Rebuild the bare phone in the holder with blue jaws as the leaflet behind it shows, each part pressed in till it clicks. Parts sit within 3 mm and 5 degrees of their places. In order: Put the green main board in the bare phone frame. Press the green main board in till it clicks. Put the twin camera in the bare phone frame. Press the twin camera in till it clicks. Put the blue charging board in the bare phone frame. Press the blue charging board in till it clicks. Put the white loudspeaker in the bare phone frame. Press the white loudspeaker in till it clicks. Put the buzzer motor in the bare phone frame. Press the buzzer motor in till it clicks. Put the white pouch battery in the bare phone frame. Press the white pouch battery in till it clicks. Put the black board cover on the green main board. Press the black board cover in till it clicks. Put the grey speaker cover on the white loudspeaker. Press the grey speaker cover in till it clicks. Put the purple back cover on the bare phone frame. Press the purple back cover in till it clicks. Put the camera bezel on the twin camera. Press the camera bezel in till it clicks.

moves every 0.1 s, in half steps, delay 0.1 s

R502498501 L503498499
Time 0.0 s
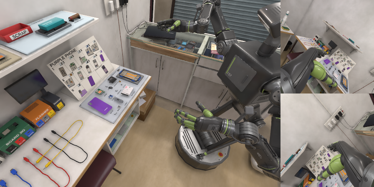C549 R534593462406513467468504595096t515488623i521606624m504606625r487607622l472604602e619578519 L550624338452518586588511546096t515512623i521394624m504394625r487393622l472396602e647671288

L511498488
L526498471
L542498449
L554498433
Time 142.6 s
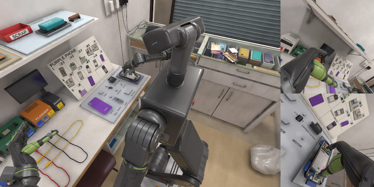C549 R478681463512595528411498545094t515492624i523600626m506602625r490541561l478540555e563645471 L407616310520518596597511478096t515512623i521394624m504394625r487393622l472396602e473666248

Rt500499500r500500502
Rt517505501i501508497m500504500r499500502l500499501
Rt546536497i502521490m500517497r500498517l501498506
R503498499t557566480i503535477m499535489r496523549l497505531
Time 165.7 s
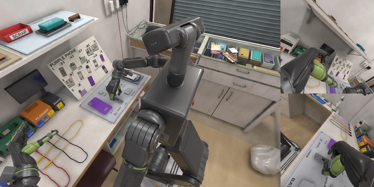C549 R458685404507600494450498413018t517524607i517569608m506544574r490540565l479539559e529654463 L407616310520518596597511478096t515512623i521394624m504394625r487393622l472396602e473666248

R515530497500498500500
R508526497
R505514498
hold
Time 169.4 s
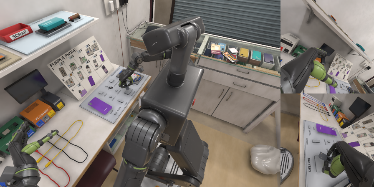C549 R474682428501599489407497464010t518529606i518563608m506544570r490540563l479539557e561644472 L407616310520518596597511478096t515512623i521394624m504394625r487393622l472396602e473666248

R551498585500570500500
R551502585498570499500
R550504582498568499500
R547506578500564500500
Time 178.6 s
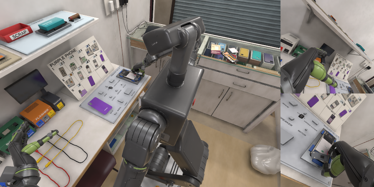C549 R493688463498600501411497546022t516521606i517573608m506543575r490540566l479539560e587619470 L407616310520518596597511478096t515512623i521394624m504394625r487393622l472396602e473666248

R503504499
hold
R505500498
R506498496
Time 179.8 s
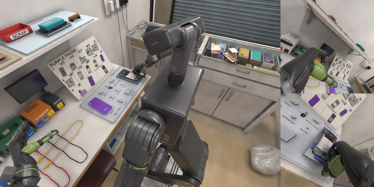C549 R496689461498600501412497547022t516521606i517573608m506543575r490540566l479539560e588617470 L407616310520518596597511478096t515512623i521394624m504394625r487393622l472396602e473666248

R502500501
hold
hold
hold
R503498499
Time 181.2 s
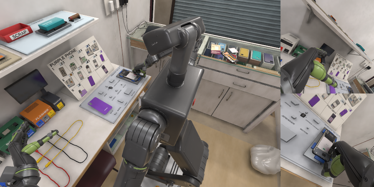C549 R495688461498600501412498547022t516521606i517573608m506543575r490540566l479539560e588617470 L407616310520518596597511478096t515512623i521394624m504394625r487393622l472396602e473666248

R489470490
R489470483
R488474480
R493484487
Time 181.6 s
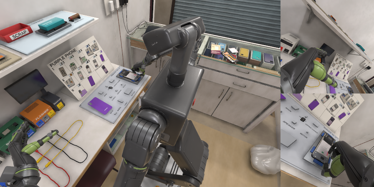C549 R493683459498600501411497546022t516521606i517573608m506543575r490540566l479539560e587618470 L407616310520518596597511478096t515512623i521394624m504394625r487393622l472396602e473666248

hold
hold
hold
Rt504502501i500503502
Rt526515503i500518508m499500514r500499505l500500501
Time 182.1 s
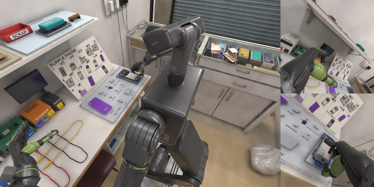C549 R492681458498600501411497546022t516521606i516573608m506543575r490540566l479539560e587620470 L407616310520518596597511478096t515512623i521394624m504394625r487393622l472396602e473666248

Rt544534496i503546505m497529545r499507532l500500514
Rt545552482i505556493m497582543r494547553l492522540
Rt522559470i508547482m499601512r494592532l483565536
Rt496551470i508524485m501574485r494590500l481576511
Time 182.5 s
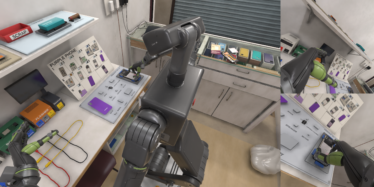C549 R492681458498600501412497547034t568563599i520627610m503598627r488566615l476549592e587620470 L407616310520518596597511478096t515512623i521394624m504394625r487393622l472396602e473666248

Ri506510491l488558484
Rt491511493i501499501m500506495l498520489
Rt496494506i494478518m499480512r500495504l499506495
Rt494479513i490446529m499432515r502457517l502481512
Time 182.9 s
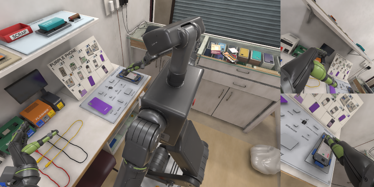C549 R492681458498600501411497546026t559602574i526640601m504647609r483639604l460619590e587620470 L407616310520518596597511478096t515512623i521394624m504394625r487393622l472396602e473666248

Rt485466513i493420522m501405482r505414498l510440509
Rt473458503i498433507m503425454r507416460l517425481
Rt471463493i500463498m502467456r505451451l513446461
Rt481477495l510482463
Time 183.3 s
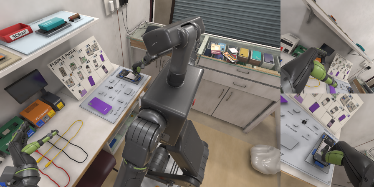C549 R492681458498600501412497547000t537563587i517557627m505546587r489544588l472545587e587619470 L407616310520518596597511478096t515512623i521394624m504394625r487393622l472396602e473666248

Rt489488496i500497499m500499493
Rt496496498m500500497r500500494l501500494
R500500500502494505500t498497498i500496499
R503504499506484514500i500498500
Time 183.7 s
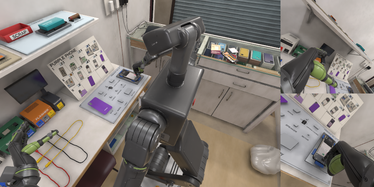C549 R492681458497600501411497546000t522545581i517551625m506544575r490540568l478539560e587619470 L407616310520518596597511478096t515512623i521394624m504394625r487393622l472396602e473666248

R505506498508476520500i500497499
R506506496509472522500r500500499
R506506496508472524500
R506508496508472524500
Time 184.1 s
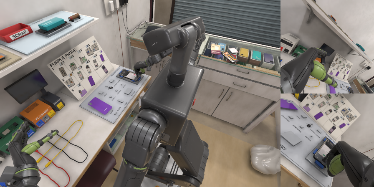C549 R492682457482598505406481529000t521544580i518546624m506544574r490540566l478539560e590610469 L407616310520518596597511478096t515512623i521394624m504394625r487393622l472396602e473666248

R505510496506476519500i500502501
R504512497
R499514502
R499516502
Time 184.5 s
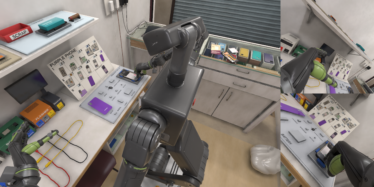C549 R493684457471596505406470516000t521544580i518546624m506544574r490540566l478539560e592606467 L407616310520518596597511478096t515512623i521394624m504394625r487393622l472396602e473666248

R500520504i499502501
R500526504i499503501
R499530506
R499532506i499504501
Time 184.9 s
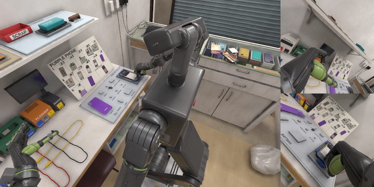C549 R493685457470595505406469516000t521544580i518546624m506544574r490540566l478539560e592607467 L408616309520518596597512478096t515512623i521394624m504394625r487393622l472396602e473666248

R499532506
Ri499504501
Ri499507502
Ri498508503
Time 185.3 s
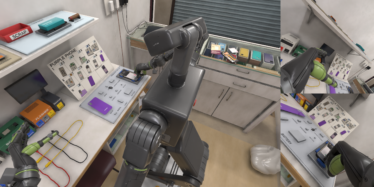C549 R493685457469595505406469515000t521543580i518545623m506544574r490540566l478539560e592608467 L408616309520518596597512478096t515512623i521394624m504394625r487393622l472396602e473666248

R500524504
R501516503i499506502
R499506502
R500496500i499505502
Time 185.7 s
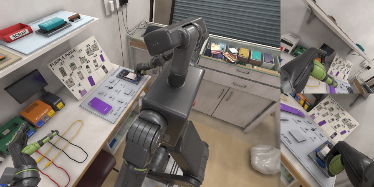C549 R493685457470595505406470516000t521544580i517547624m506544574r490540566l478539560e592607467 L407616310520518596597511478096t515512623i521394624m504394625r487393622l472396602e473666248

R498486499
R498478499i500501500
R500482500i500498500
R502490501
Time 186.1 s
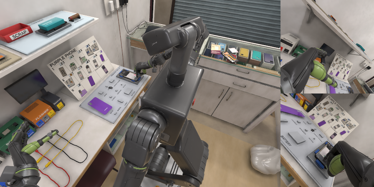C549 R493682456471596505406471516000t521544580i517549625m506544574r490540566l478539560e593605467 L407616310520518596597511478096t515512623i521394624m504394625r487393622l472396602e473666248

hold
hold
Ri500499500
Rt500501502i500502501m500500501
Rt499498518i499516504m499501512
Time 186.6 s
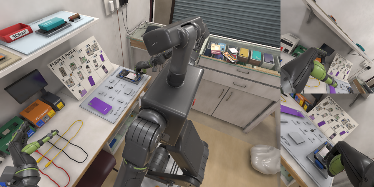C549 R493681457471596505406471516000t521544580i517548625m506544574r490540566l478539560e593604466 L407616310520518596597511478096t515512623i521394624m504394625r487393622l472396602e473666248

Rt496481538i501531504m499512533
R500498500t495458540i504546500m499541546l501500500
Rt495449523i506540497m501554535
Rm501543515
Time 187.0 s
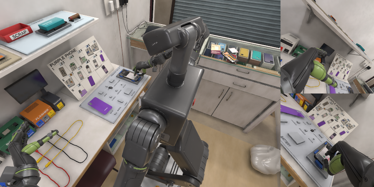C549 R493681457471596505406471516026t518526618i518577629m505557610r490540566l478539560e593604466 L407616310520518596597511478096t515512623i521394624m504394625r487393622l472396602e473666248

Rt499482497i504514496m501526502
Rt500493498i502506498
hold
Rm500502500
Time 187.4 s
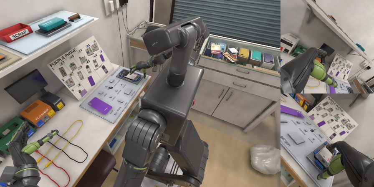C549 R493681457471596505406471516096t515490624i523603625m506603625r490540566l478539560e593604466 L407616310520518596597511478096t515512623i521394624m504394625r487393622l472396602e473666248

hold
hold
R481496481499490497500t500507502i500497501m500497500
R458492463498480495500t500508502i500495501m500495500
R447492450499474493500i500496500
